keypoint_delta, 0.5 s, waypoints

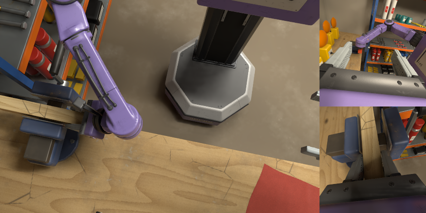R -244 844 168, -77 62 16, 21 0 98, 42. L 285 541 98, -96 7 29, 29 -1 96, 94. Camera 1837, 0 97 23, 100 0 0

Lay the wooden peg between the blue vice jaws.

R501519501501498509497498489 L501500500
